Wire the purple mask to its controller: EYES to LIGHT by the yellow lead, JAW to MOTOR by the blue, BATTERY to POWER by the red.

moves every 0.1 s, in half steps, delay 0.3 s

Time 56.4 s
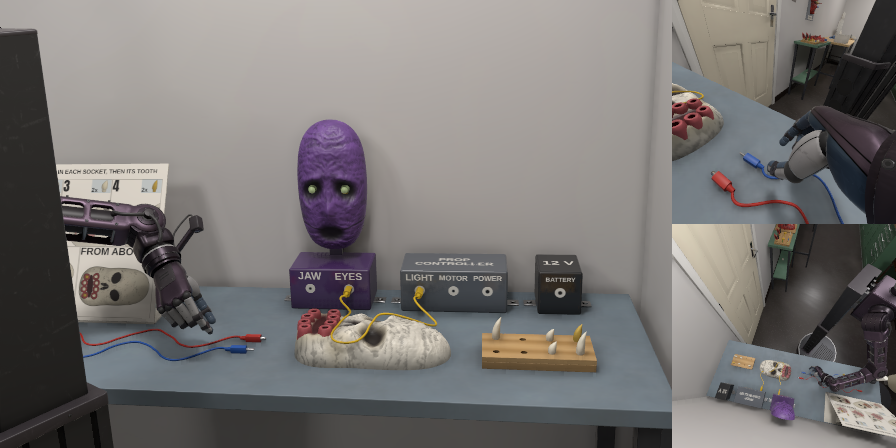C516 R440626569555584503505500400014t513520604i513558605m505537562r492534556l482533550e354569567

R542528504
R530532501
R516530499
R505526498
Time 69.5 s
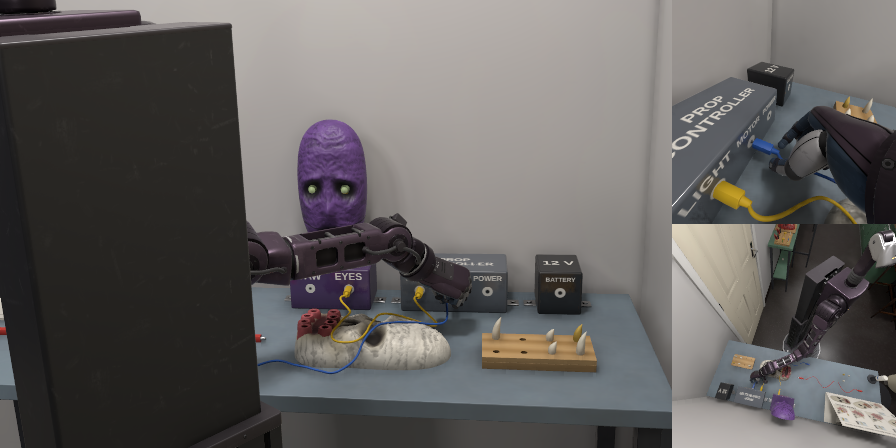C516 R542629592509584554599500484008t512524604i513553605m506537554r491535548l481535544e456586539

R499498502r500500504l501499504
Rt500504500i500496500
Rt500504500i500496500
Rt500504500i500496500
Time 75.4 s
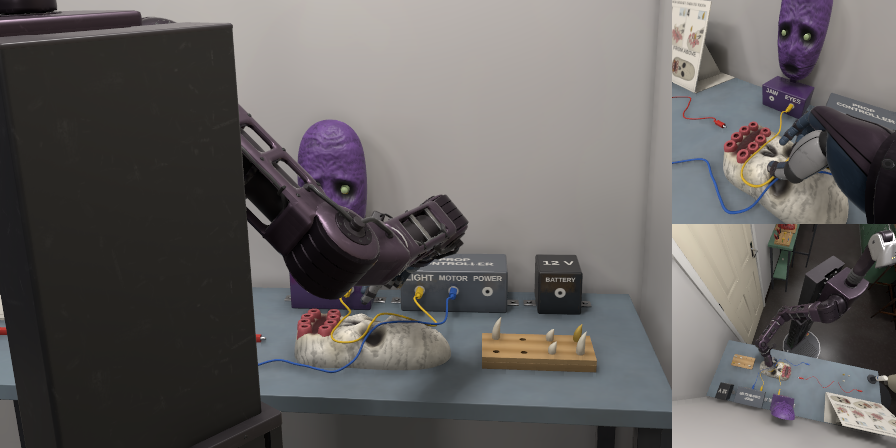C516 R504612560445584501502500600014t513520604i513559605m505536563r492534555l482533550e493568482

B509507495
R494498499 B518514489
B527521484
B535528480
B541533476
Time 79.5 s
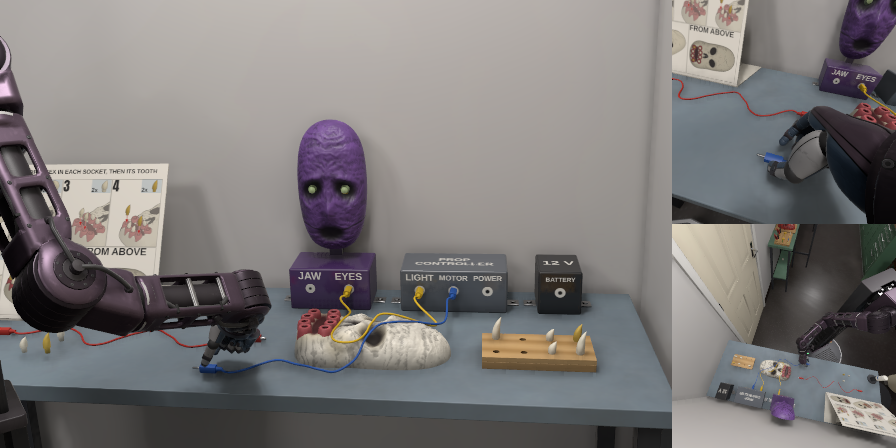C516 R443633552448584515527500596014t513520604i513559605m505536563r492534555l482533550e413576483

hold
hold
Rt500504500i500495500
hold
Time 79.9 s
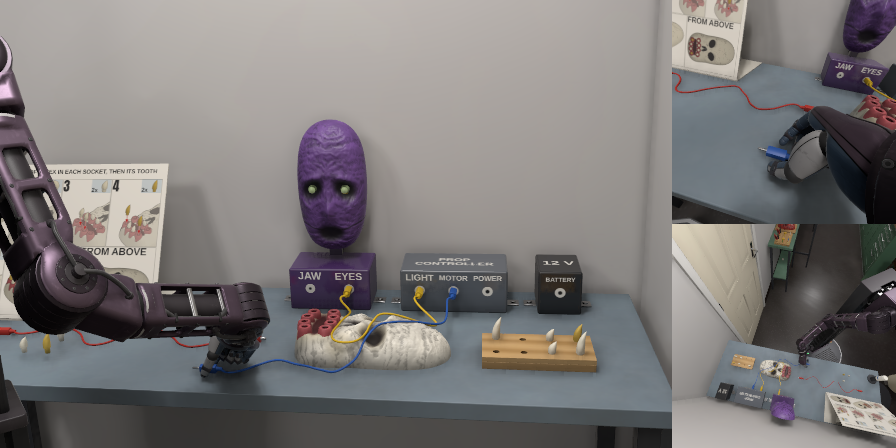C516 R442637553448584515527500596014t513520604i513559605m505536563r492534555l482533550e412577485

Rt500504500i500495500
Rt500504500i500495500
Ri500495500
Rt499504500i500494500
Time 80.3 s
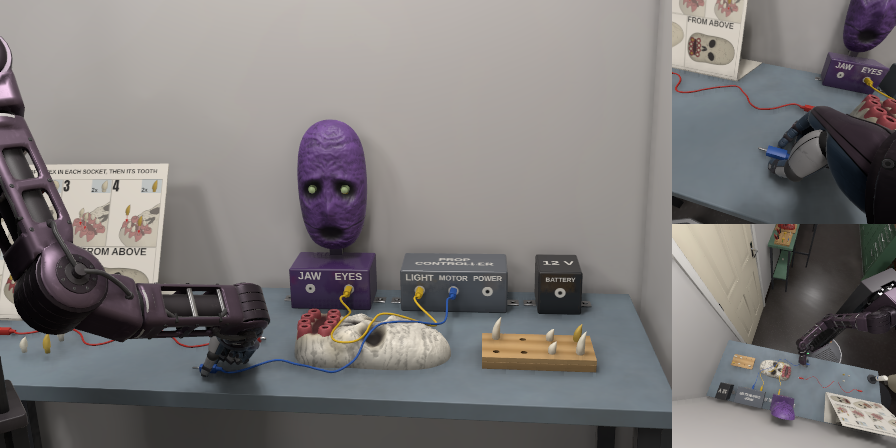C516 R442637553448584515527500596009t513524604i513554605m505536563r492534555l482533550e412577485

Rt499504500i500494500
Rt499502500i500498500
Rt500504499i501495498m500500499
Rt501508497i502490496m500500497r500500498l500500498
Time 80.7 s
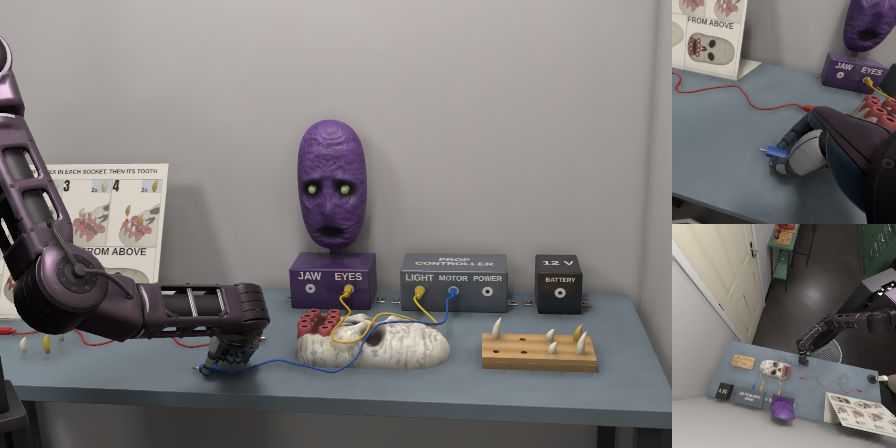C516 R442637553448584515527500596003t513527605i513549606m505536563r492534555l482533550e412577485

Rt500506498i501493497l501500498
Rt500504499i500496499m500500497r500500497
Rm500500497l500500498
hold
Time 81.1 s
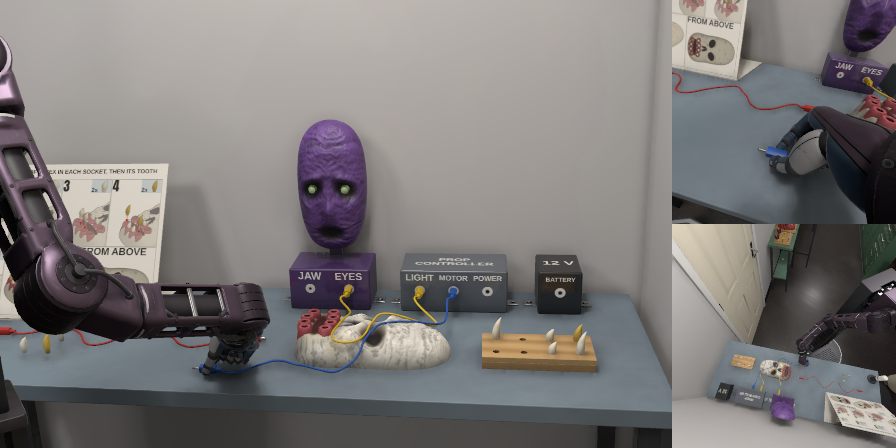C516 R442637553448584515527500596002t513527604i514548605m505536560r492534554l482533548e412577485

Rr500501499l500501499
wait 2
Re514488493
Re523480489
R498488499
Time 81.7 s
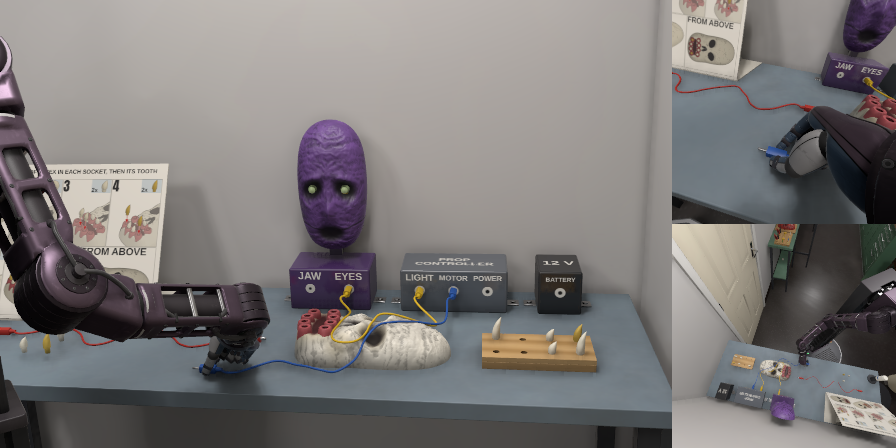C516 R442637553448584515527500596003t513527604i513549606m505536558r492534552l482534546e412577485

R498468499e514480480
R498436504500512500500
R502406505500530500500
R511402514500544500500e494458446
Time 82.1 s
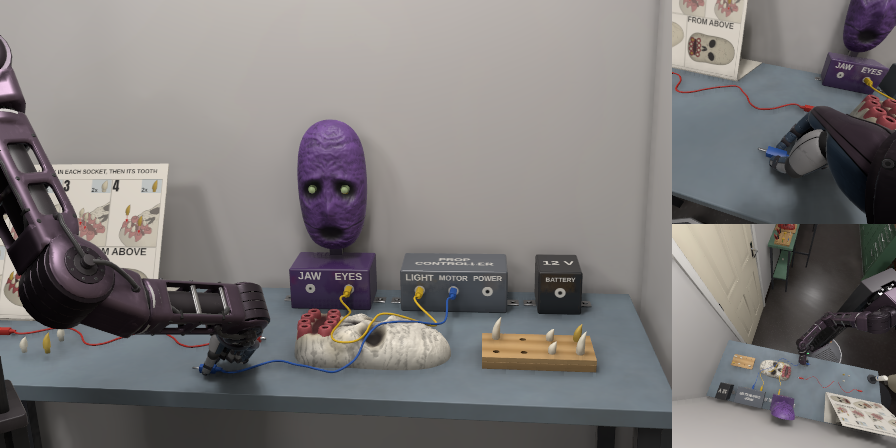C516 R442636552448584515527500596003t513527604i513549606m505536558r492534552l482534546e415575482

R524420529498552499500e507464466
R534446545498554499500t501506498i501494498m500501499r500501498l500500499e511486492
R539466554500556500500t501507498i501493497m500501498
R539480554500556500500t501508498i501492497m500500498l500500498
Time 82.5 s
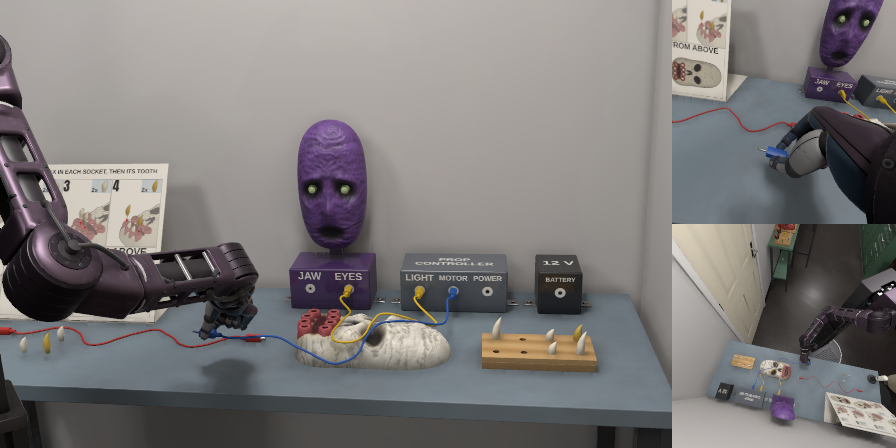C516 R444620554452584523544501590003t513527604i513548606m505536558r492534552l482534546e415567473

R540486552501556498500t501509497m500500498r499500498
R541492553499558497500m500500498l500501498
R541498553499558497500m500500498r500501498
R542502555498558499500m500500498
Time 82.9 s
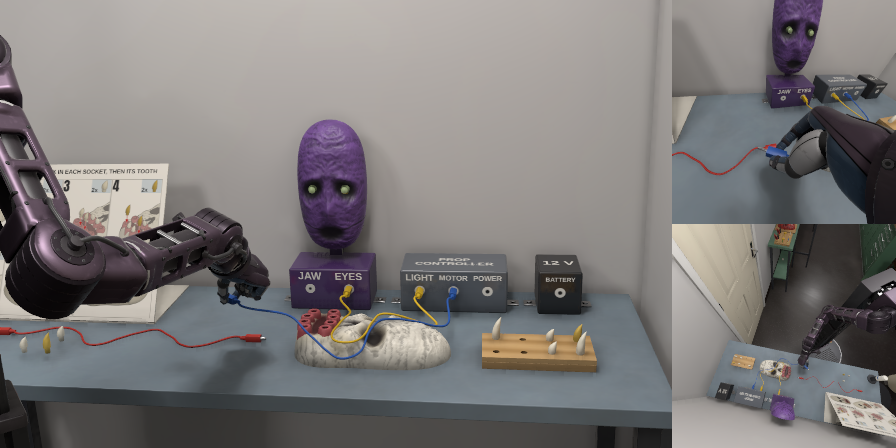C516 R453611566466585541578501562002t513527604i513548605m505537556r492535550l482534545e414572477

R543504558498558499500
R543508563498558499500
R547512569496558498500
R545532577496552498500
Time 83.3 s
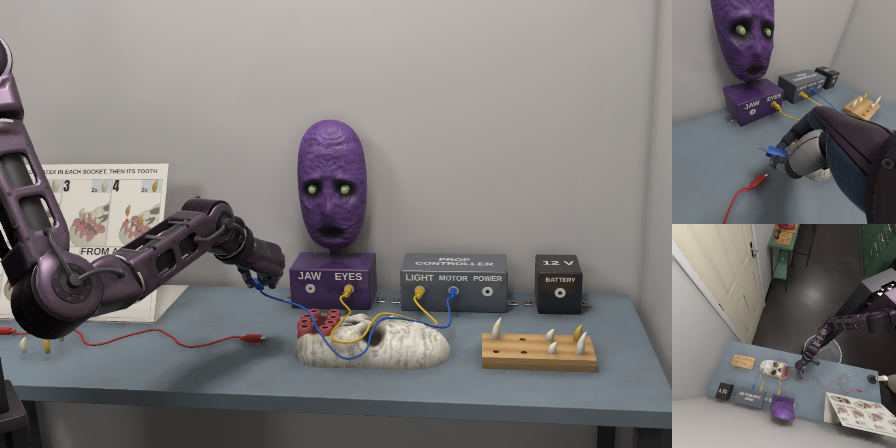C516 R462611576483585550595501531002t513528604i513548605m505537554r492536548l482535543e409582491

R542556584498540499500
R528564573498524499500
R514558551
R502542528498504499500
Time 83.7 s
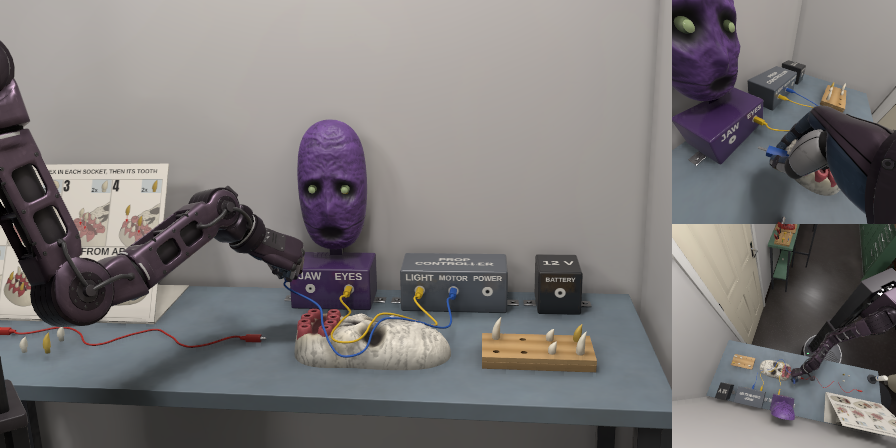C516 R474615592506586552599501488002t513528604i513548605m505537553r492536547l482535543e404590524

R498526514
R497512505t500506499i501493498
Rt500503499i501496498m500500501
Rm500500502r500499502l500499501
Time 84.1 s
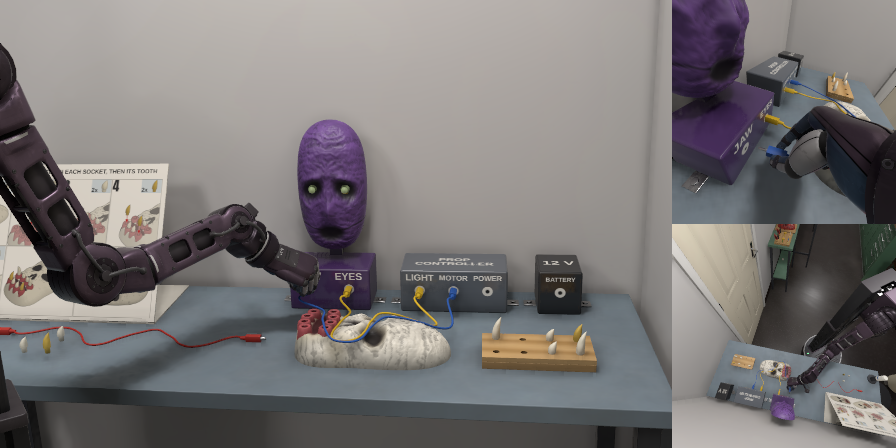C516 R478625601510586550598500481002t513528604i513548605m505537553r492536547l482535543e404589532

Ri500496499m500500503l500499502
Rr500499502
hold
hold
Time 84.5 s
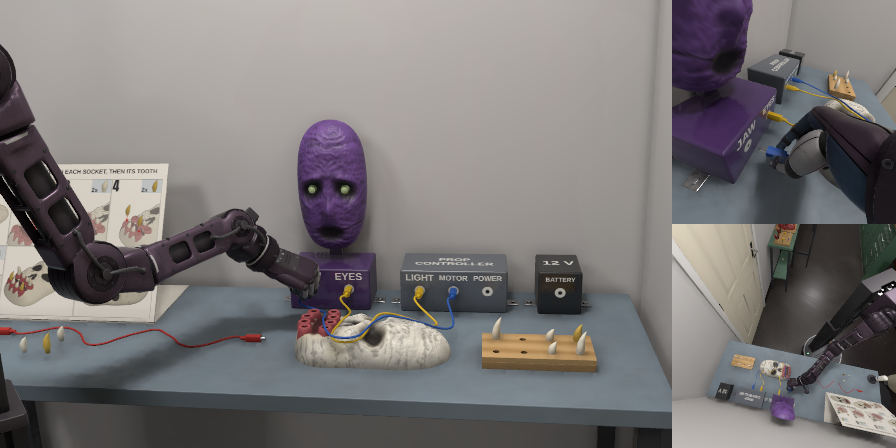C516 R478627602510586550598500481003t513527604i514548605m505537554r492536548l482535543e404589533

R498506510507504499500
R499510517512506497500
R499508517510506498500
R499502511
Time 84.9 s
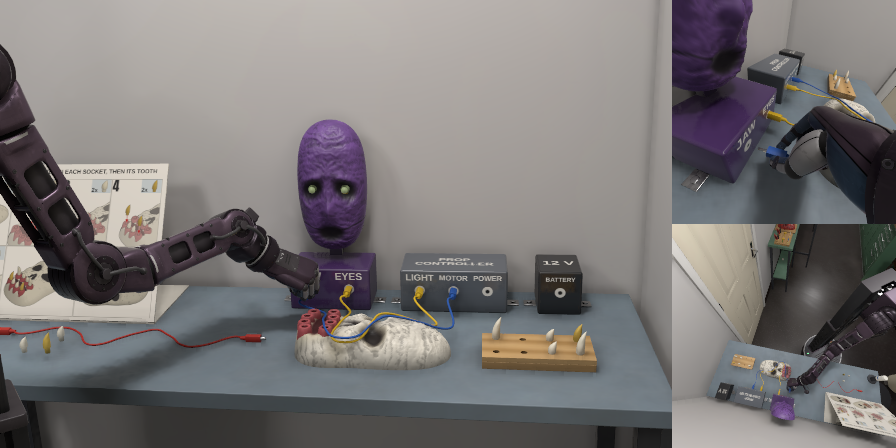C516 R478627602510586550598500481003t513527604i513549606m505537556r492535550l482534545e404589533

R501498507
R499498506
R498498508
R498498508
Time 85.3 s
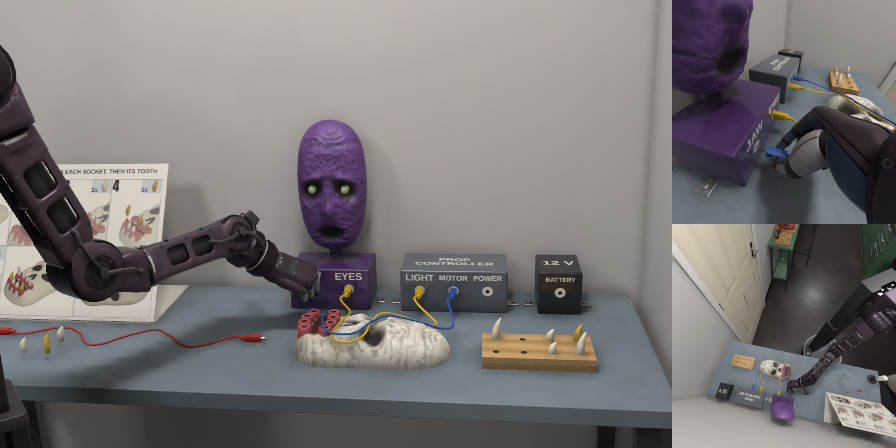C516 R478628605513583555597500477003t513527604i513549606m505537556r492535550l482534545e403589536

R499498506
hold
hold
Rt502504499i501495498r500500501l501500501
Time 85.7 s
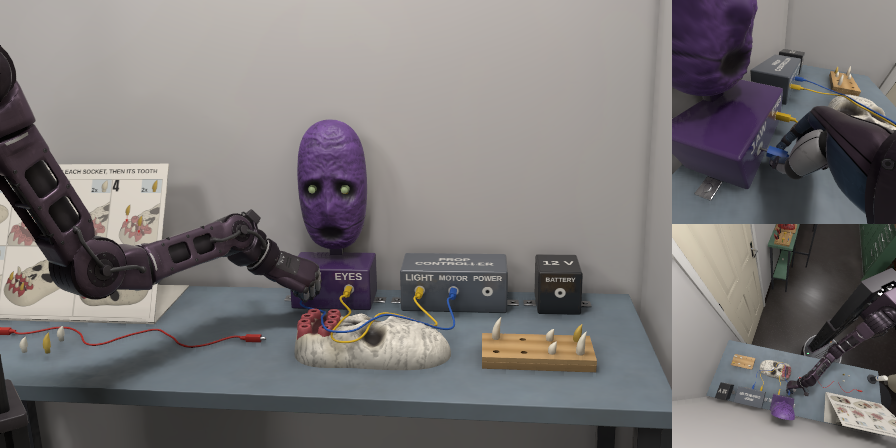C516 R479628607513583555597500477003t513527604i513549606m505537556r492535550l482534545e403588538

Rt502505499i501494498l501500500
Rt503513496i502487495
Rt504523491i504477489r500500499
R498498504t506532484i507469481m500500499r499501498l500500499
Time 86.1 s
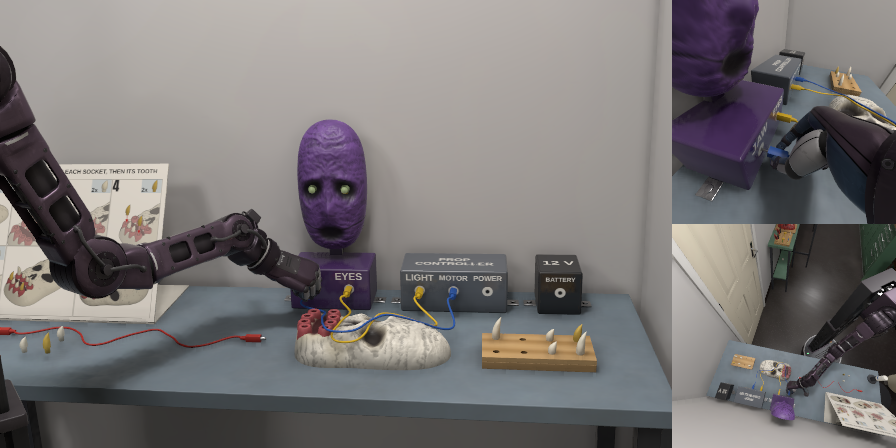C516 R479628607513583555597500477003t512527604i513548605m505537556r492535550l482534546e404588538

R497498507500504500500m500500498
R495500511501508498500i507468480r500501498l500501498
R497500512501510498500m500500498r500501498
R497498512
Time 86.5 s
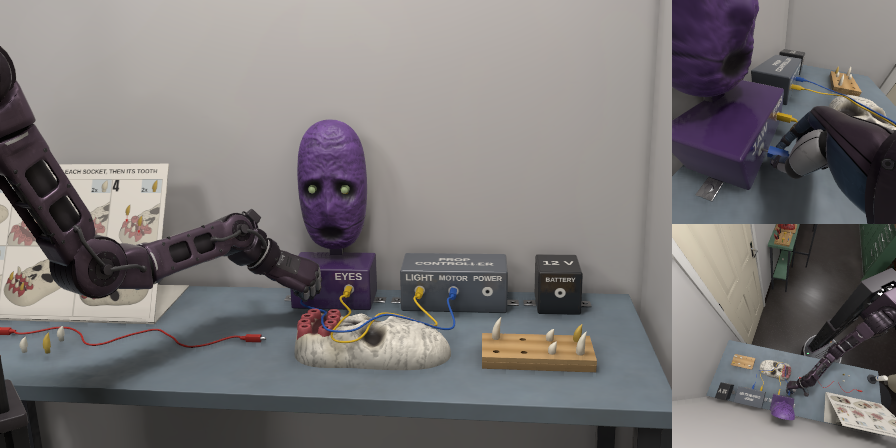C516 R479628607513583555597500477001t512529604i514548605m505537556r492535550l482534545e404588538

hold
hold
R498500504500496500500t505524489i505475487
R498500499498492499500t502509497i502491497
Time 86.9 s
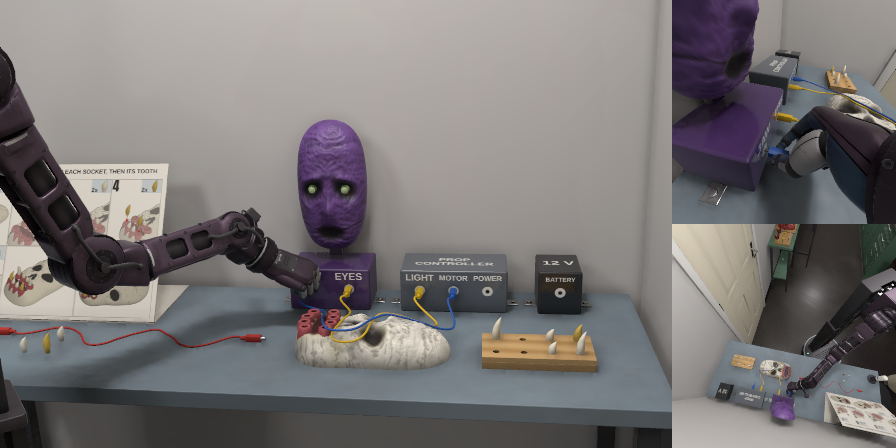C516 R479628608516583554596500472000t512530604i513548605m505538554r492536548l482535543e402588541

R495500496497490501500t500499500i500501500
R496500489497490501500t500497500i500503500
R494502475497488501500t499496500i499503499
R495504464498488499500
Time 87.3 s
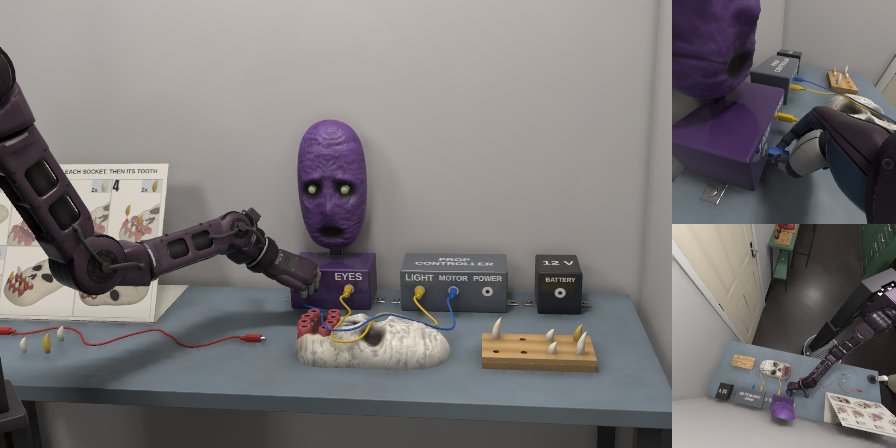C516 R478628608514583554597500475001t512529604i514549606m505537553r491536547l482535543e403588540

R496500471500492500500t499499500
Rt500499500i500501500m500500502r500500501l500500501
R498500499m500499504r500498505l500499503
Rt501500501r500499503l500499502
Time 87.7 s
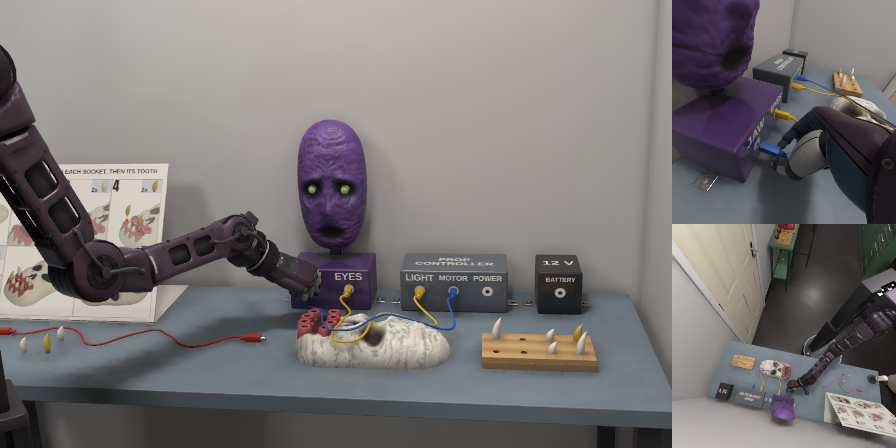C516 R478629603509584554599500483007t512525604i513552605m505537553r491536547l482535543e404589533

Rm500498504r500498503l500498504
Rt501503501i500497501m500500506r500499505l501499505
R499500502t500505500
Rt500506500i500495500
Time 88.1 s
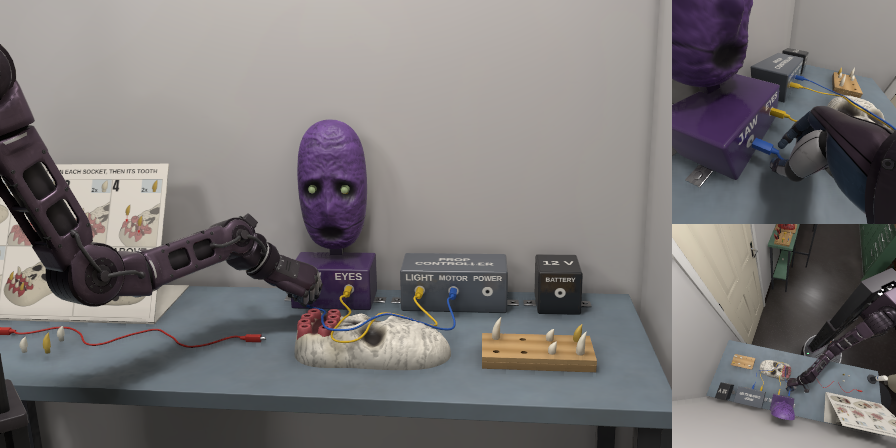C516 R478629603509584554599500483007t512525604i513553605m505536557r492535551l482534545e404589532

Rt500506500i501493500
R497498501t500505500i501493500
Rt500506500i501494499
Rt500507500i500498499
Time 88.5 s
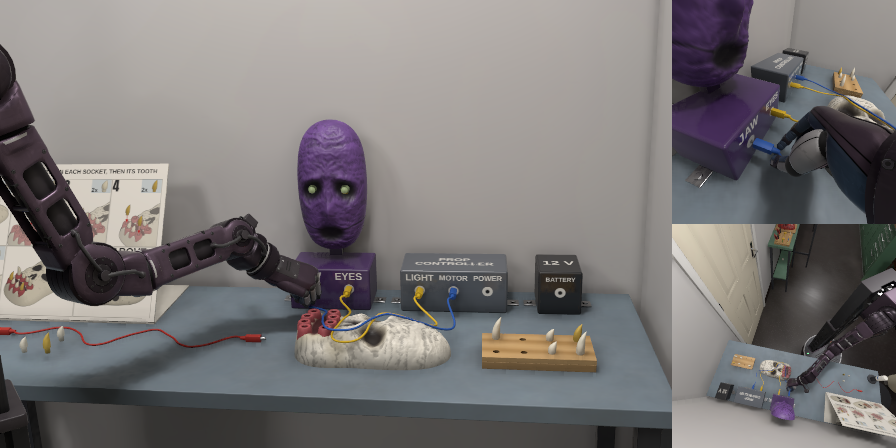C516 R478629603509584554599500483001t512529605i513550606m505536562r492534555l482533550e404589533

Rt500508499
R498498504t501508498i501494498
R498498508t502516494i503482494m500500499r500500499l500500499
R498498514t503524489i505473488m500500497r500500497l500500498
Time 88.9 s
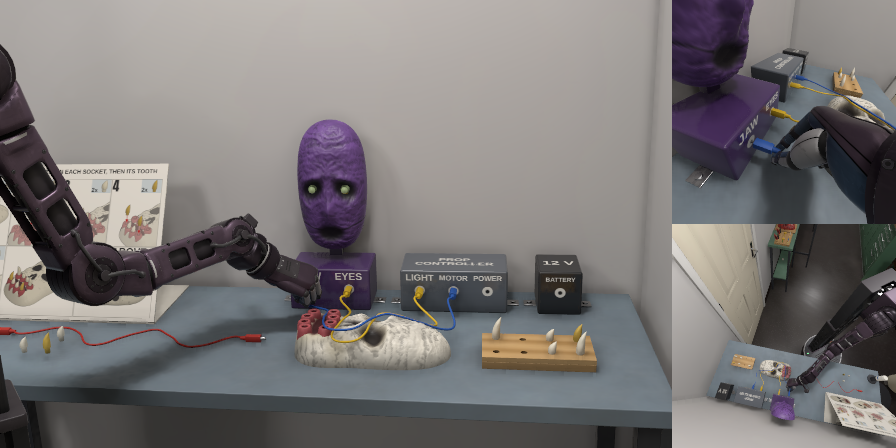C516 R478629603509584554599500483000t512532606i513548607m505536563r492534556l482533550e404589533

R495496520t505530485i507467483
R495494524m500500497l501500498
R495494529m500500497r500500498l501500498
R493496530r500500498
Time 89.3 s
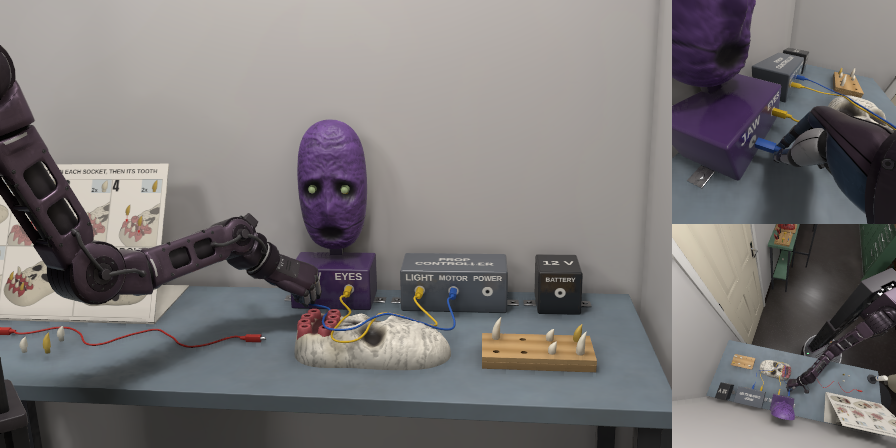C516 R478629604509584554599500483000t510536605i513549607m505536561r492534555l482533549e404589534

R491496529t507526487m500500497r500500498l500500498
Rr500500498l500500498
R491494524m500500497r500500498
R491494518r500500498l500500498
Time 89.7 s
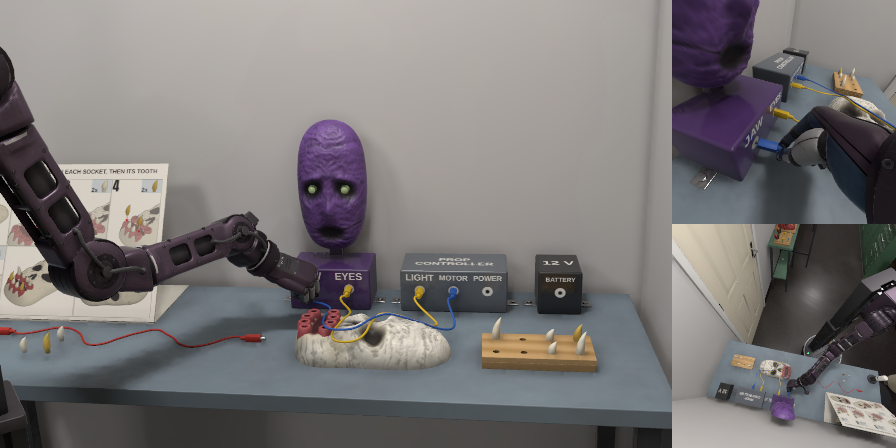C516 R478629604509585553598501482000t508539604i513550607m505537558r492534552l483533547e404588536

Rm500500498r500501498
Rm500501498l500501499
Rl500501499
Rr500501499
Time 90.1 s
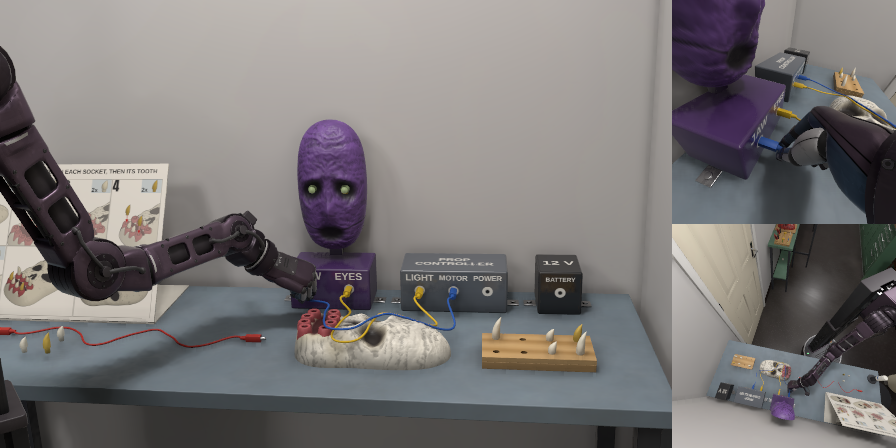C516 R477629606509585553598500482000t509539604i513550607m505537555r492534549l482533544e403589537

R494494517i507466483
R496496509t506515493i505475489m500500501r500500501l500500501
R498498499t504496499i501493496m500499506r500499505l501499504
R496494494t504483500i500506498m500499508l500499504
R495484491t503482500i500509498m500499504
R495462487501502498500t501484501i500509499m500500502r500500502e504502482
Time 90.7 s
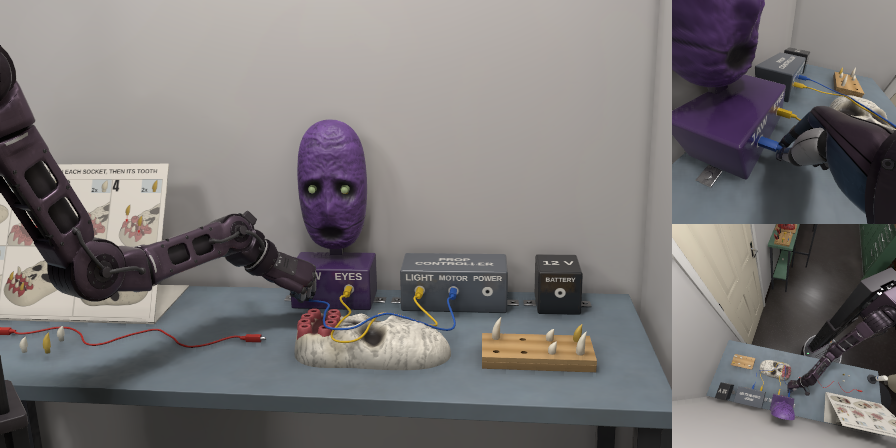C516 R477629606509584553598500482000t509539604i513550607m505538553r492535548l482534543e403589536

R492446483500508500500t500493501m500500502l500500501
R483442479500524500500t500499500i500501500r500500502l500500501
R473446474500540500500t500501500l500500501
R461460470500550500500r500500502l500500501
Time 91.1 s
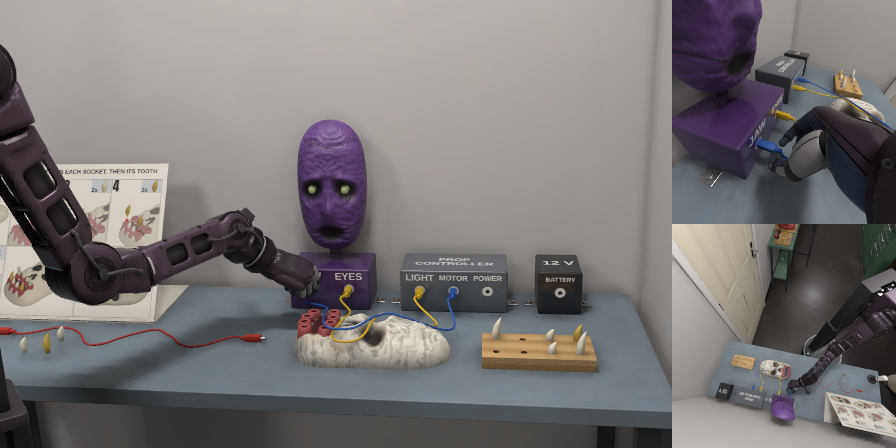C516 R476626604510584554598500483013t513522604i513558605m506537560r492534553l482533547e403589533

R454476471500554500500l501500502
R453488473498554499500i500499501
R457494475498554499500e427484561
R457498475498554499500e421474573
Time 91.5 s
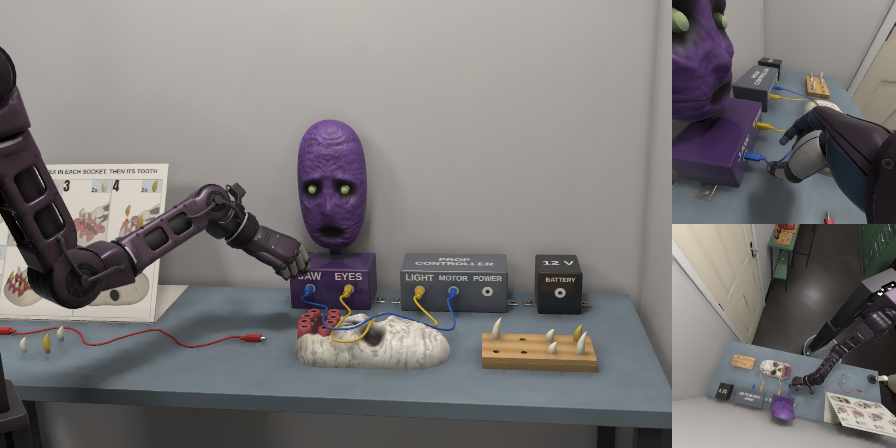C516 R471614598524584549589501455015t513520605i513559605m506537562r492534555l482533549e390591539

R455502479500554500500e425464579
R455504479498554499500e436458574
R456508477498554499500e449454571
R456512477498554499500e460454565
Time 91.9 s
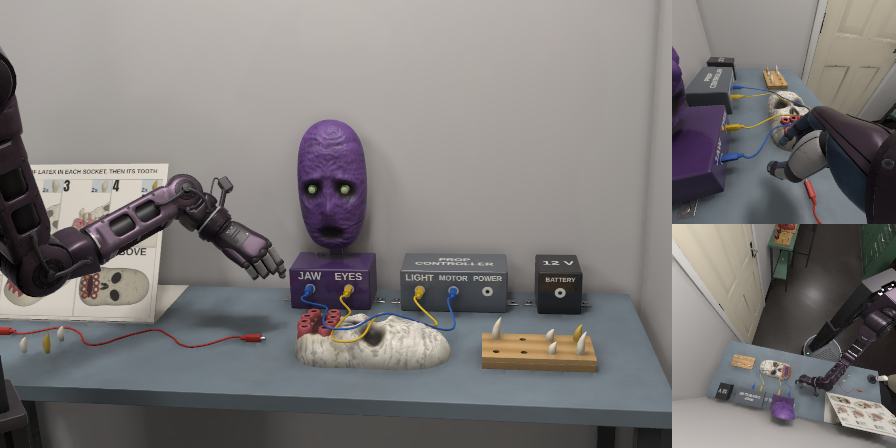C516 R464613593539584538569500428014t513520605i513558606m506537562r492534556l482533550e379588549

R454518476500554500500e471452561
R454528476500554500500e483454554
R454538476499552502500e494460546
R461540479499536502500e499474530
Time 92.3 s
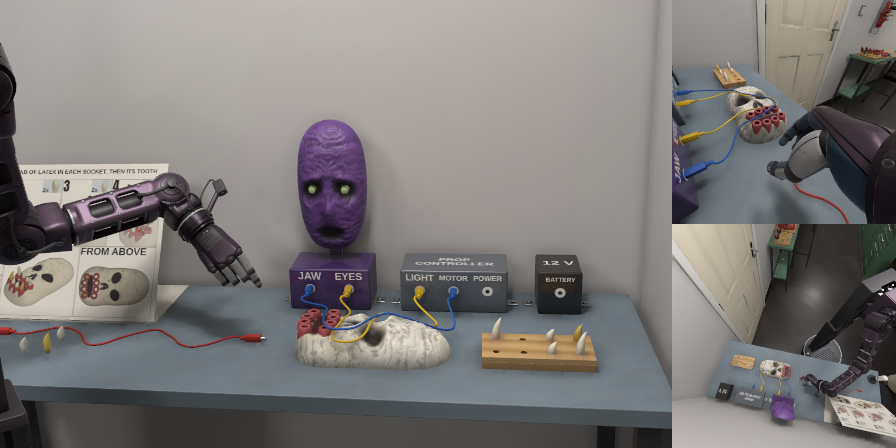C516 R455615587551584520537500407014t513520605i513558606m506537562r492534556l482533550e367579563

R468538483500520500500e495484515
R480526486e494490508
R488514492e497492507
hold
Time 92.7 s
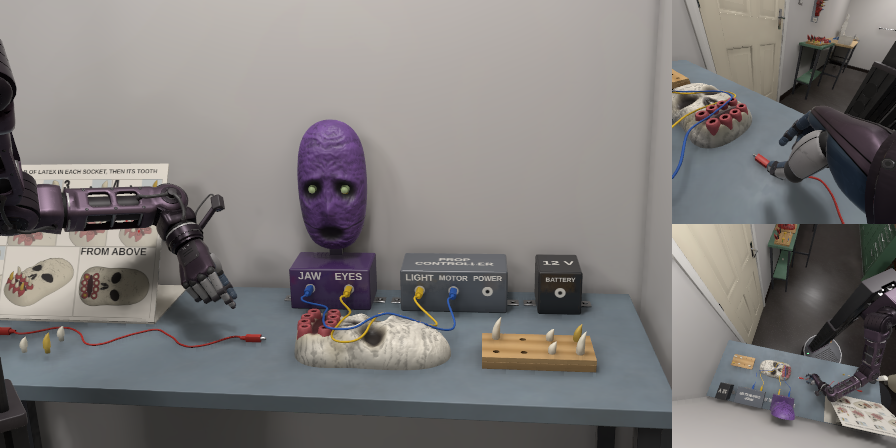C516 R447622582554584503504500400014t513520605i513558606m506537562r492534556l482533550e364572571

R496502498
hold
hold
hold
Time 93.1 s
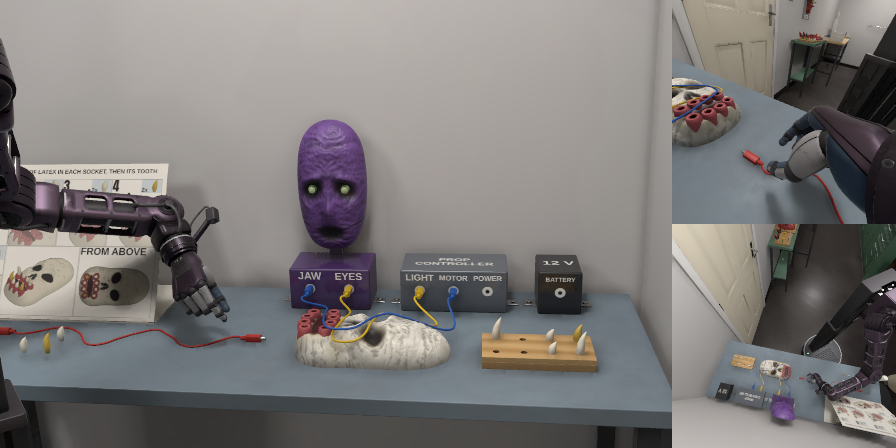C516 R444626581555584501501500400014t513520605i513558606m506537562r492534556l482533550e363570573

hold
R499498497
R500498496
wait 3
R516504499500502500500e521494512
